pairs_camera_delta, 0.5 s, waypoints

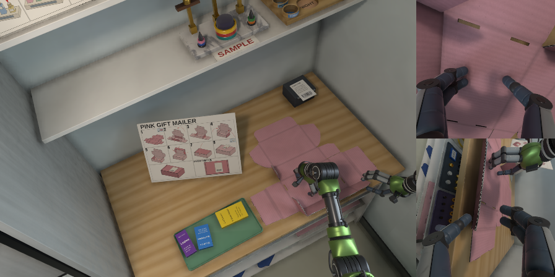R 646 180 1400, -70 -2 71, -46 -74 -48, 50, tips 0 -34 146, 12 33 146, -12 33 147. L 414 199 1481, 14 54 83, -57 -64 52, 60, tips 0 39 145, 12 -38 146, -12 -38 146. Base. Camera 1411, -14 -54 -83

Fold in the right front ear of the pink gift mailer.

R: position x=-1 y=+2 z=+5 rotation rx=+1.0 ry=+0.9 rz=-2.2 grip=-1 thumb thumb_x=+0 thumb_y=+0 thumb_z=+0 index index_x=+0 index_y=+0 index_z=+0 middle middle_x=+0 middle_y=-1 middle_z=+0 | L: position x=+2 y=+7 z=+9 rotation rx=+0.1 ry=-0.2 rz=-0.2 grip=-1 thumb thumb_x=+0 thumb_y=+0 thumb_z=+0 index index_x=+0 index_y=+0 index_z=+1 middle middle_x=+0 middle_y=+1 middle_z=+0 | base forward=+0 left=+0 turn_left=+0.0
